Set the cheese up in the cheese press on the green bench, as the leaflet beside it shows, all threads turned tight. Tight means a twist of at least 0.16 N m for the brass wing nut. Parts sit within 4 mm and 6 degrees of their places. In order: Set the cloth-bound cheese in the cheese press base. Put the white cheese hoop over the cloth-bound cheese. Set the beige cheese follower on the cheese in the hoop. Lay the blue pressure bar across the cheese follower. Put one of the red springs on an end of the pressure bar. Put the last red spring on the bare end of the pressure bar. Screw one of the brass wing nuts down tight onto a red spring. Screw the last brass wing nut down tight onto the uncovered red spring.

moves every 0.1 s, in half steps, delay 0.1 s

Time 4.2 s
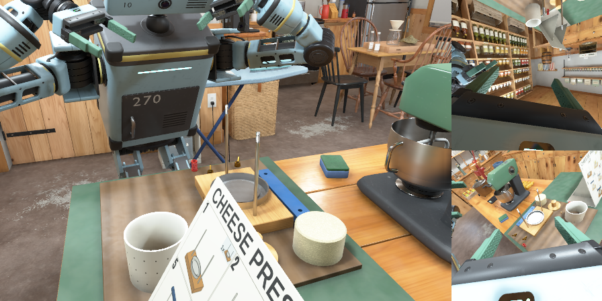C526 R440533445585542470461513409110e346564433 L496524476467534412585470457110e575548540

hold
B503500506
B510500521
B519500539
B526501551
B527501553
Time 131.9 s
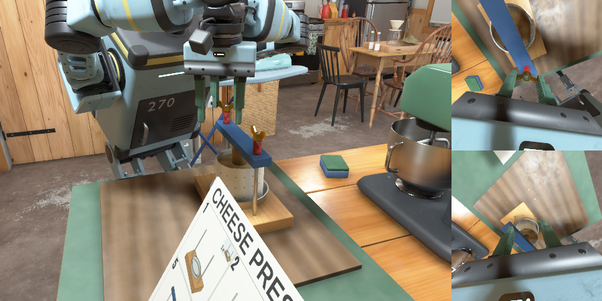C526 R498557387499600500400499509052e430520417 L501569441498600502405498532045e545534500

hold
L500500500500482500500
L500500500502440499500e497488504
L500500500502408499500
L500500500500396500500e499480507
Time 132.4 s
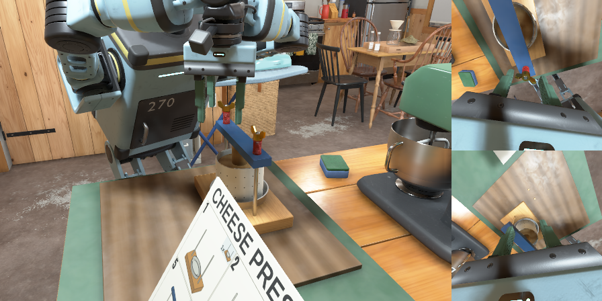C526 R498557387499600500400499509052e430520417 L500569441498600502401498512053e544532500

L500500500499392498500
L501500502501392497500
L500500500500394500500e498484505
L502500499500392500500
L501500502500392500500e498480508
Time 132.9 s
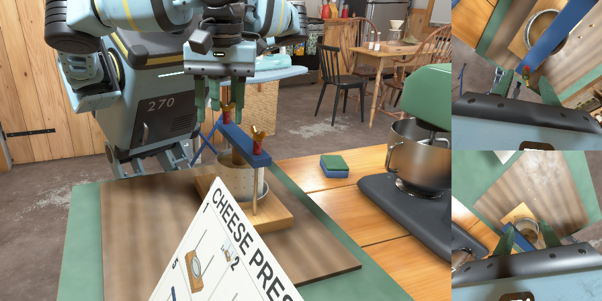C526 R498557387499600500400499509052e430520417 L500569441498600502437500422053e544528502

L500500500501394497500
L500500500501394497500e493478508
L500500500500392500500
L502500499500392500500e494476510
L500500500500392500500
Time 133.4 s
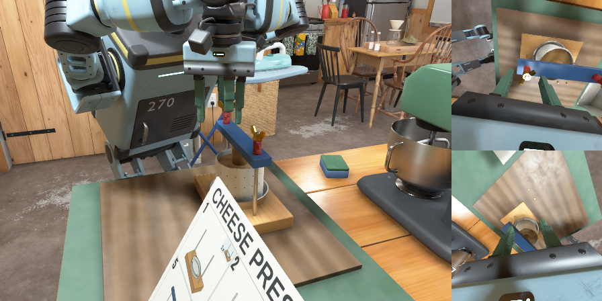C526 R497557387499600500400499509052e430520417 L500569441498600502534502406053e543522504

L500498500499394498500e489474508
L501500502502394499500
L500500500500392500500e487474509
L500500500500392500500
L500500500502394499500e484476509
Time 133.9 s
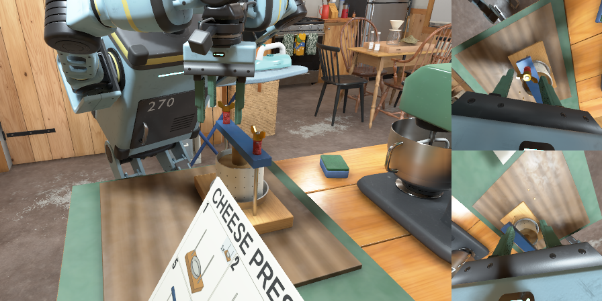C526 R498557387499600500400499509052e430520417 L500569441498600502598502481053e540516507

L500500500502394499500
L500500500499404498500
L500502500499432498500
L501502502500460500500e504504498
hold
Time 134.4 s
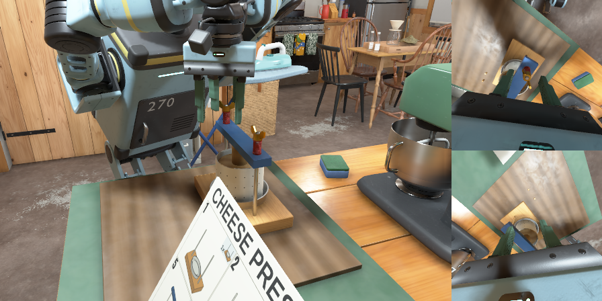C526 R498557387499600500400499509052e430520417 L500569441498600502577500564053e536510509

L500500500500496500500
hold
L500500500500500500460
L500500500500502500460
L500500500500502500460
